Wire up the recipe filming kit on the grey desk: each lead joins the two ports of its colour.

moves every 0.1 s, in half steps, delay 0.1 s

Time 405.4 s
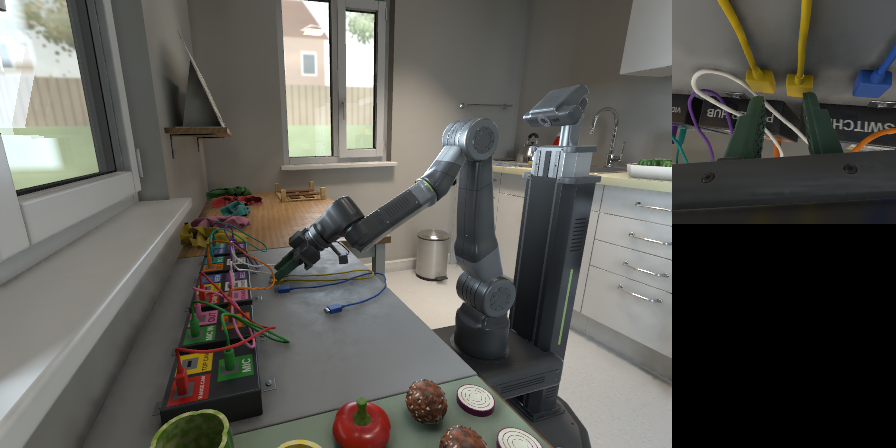C514 R462583446425566504512520403030e584502460

R500494500
R502488502498500498500
R504476507489500498500
R507470513479500498500
R511472520475500497500
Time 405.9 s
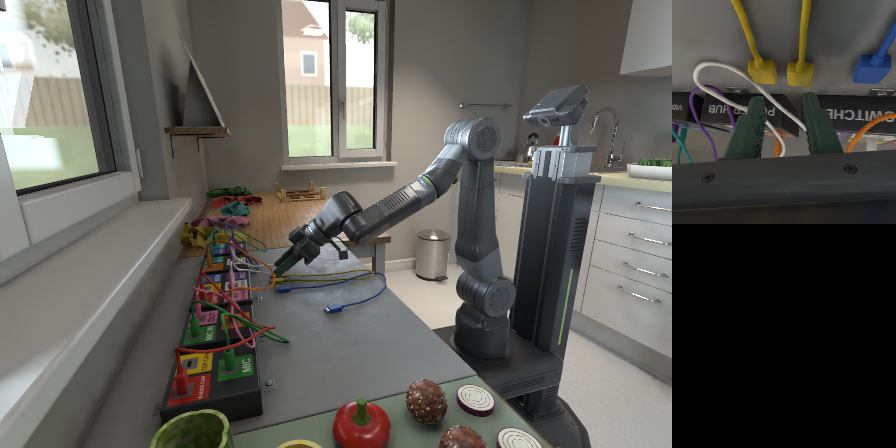C514 R462580447425567500512514402030e586501461

R511476522477500497500
R510486518485500499500
R507492513
R504496507
hold
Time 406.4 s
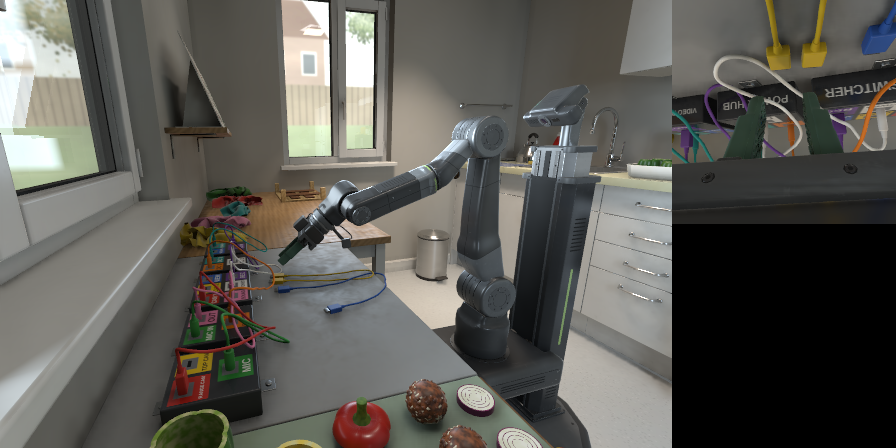C514 R464576452426567491512500401030e592500464

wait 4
R500502502
hold
hold
hold
R504502501
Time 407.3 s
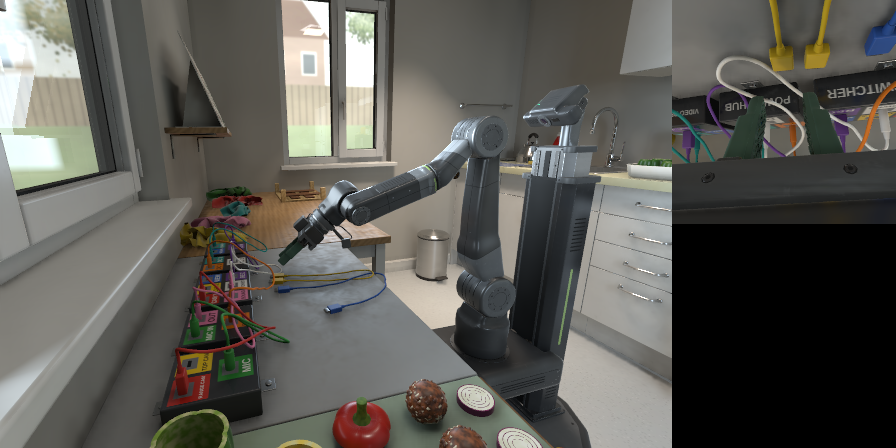C514 R464576452426567491512500401030e592500464

R507508505500500500506
R510520506
R514528507
R511534506
R509534504500498500500
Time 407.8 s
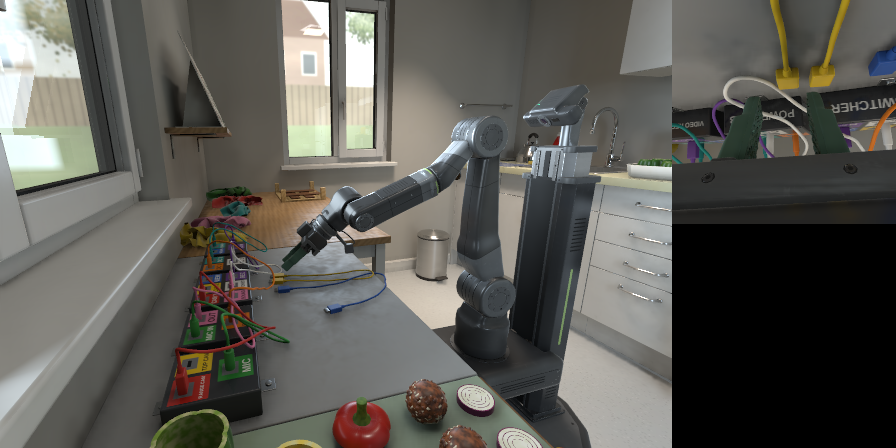C514 R467582453426567491512500401036e591500464

R505526503
R502514502
hold
R502502498
R501500494
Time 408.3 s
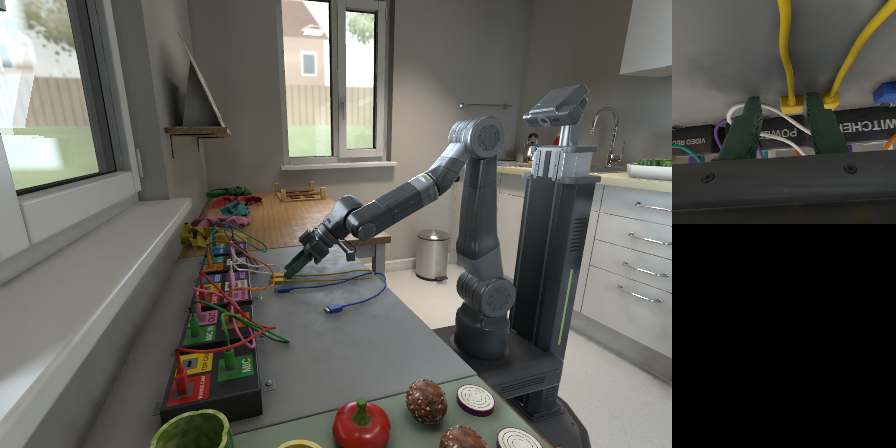C514 R467586454426567491513500401036e590501464

R501500487
R502498483
R503498485498500500488
R502498491
R502500498500500500500
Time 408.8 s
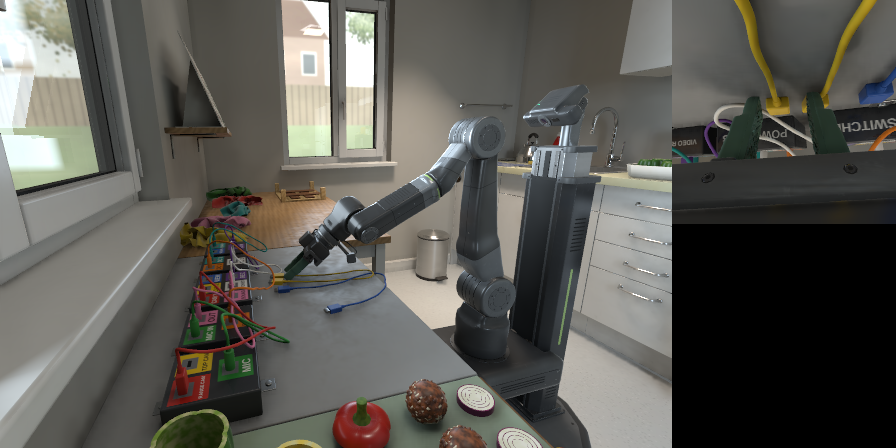C514 R467586450426567490513499401035e590501463

hold
hold
R499498506
R499498513
R500498510
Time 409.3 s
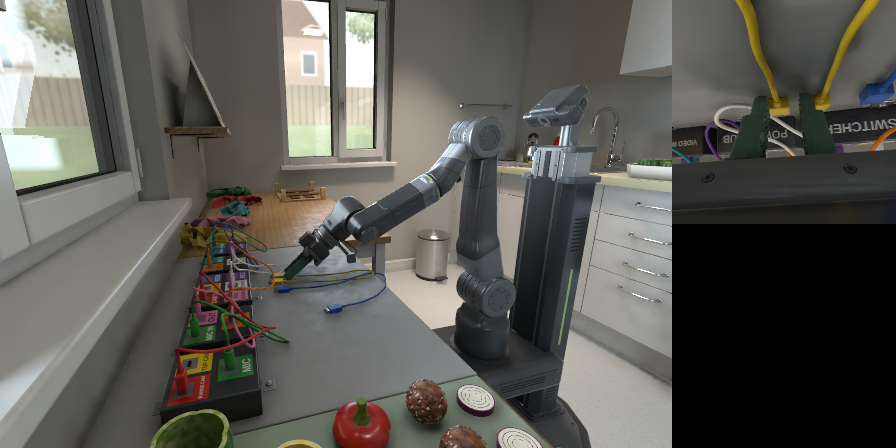C514 R467586452426567490513500401024e589501463

hold
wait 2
R498500500
R492500502
R490500500
R489500498
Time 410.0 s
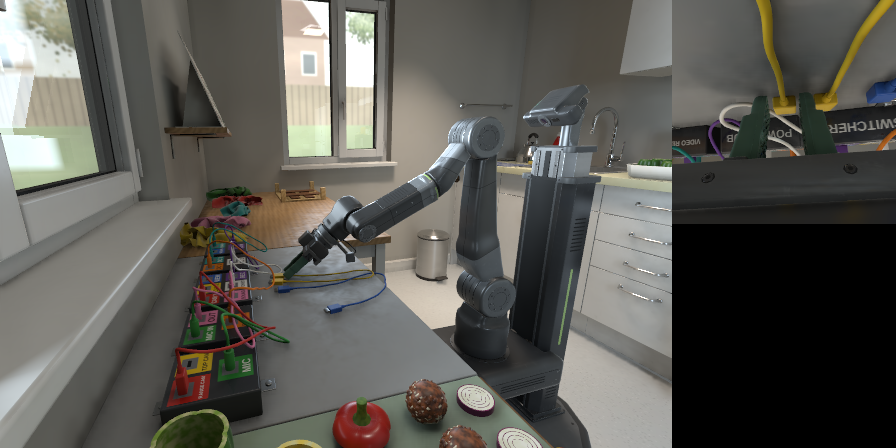C514 R466586452426567490513500401024e588501463

R489498498
R489498498
R490498500
R490500500
R492500500
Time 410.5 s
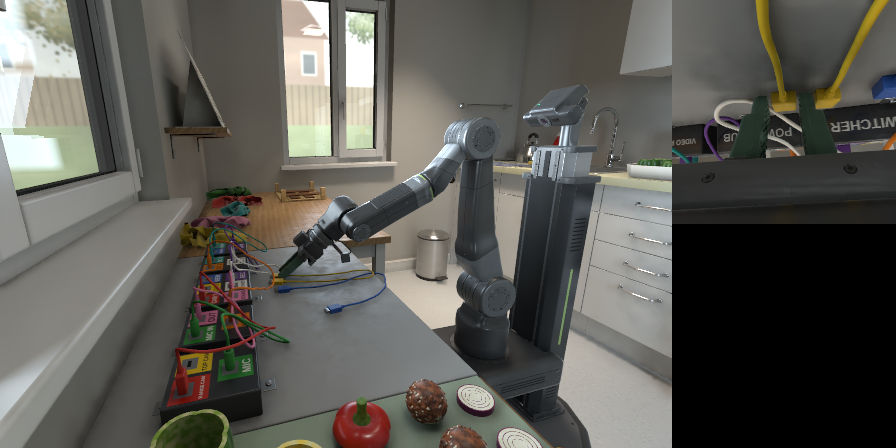C514 R463586452426567490513500401024e585501463

R494502499
R498502498
R500502500
R502502500
hold
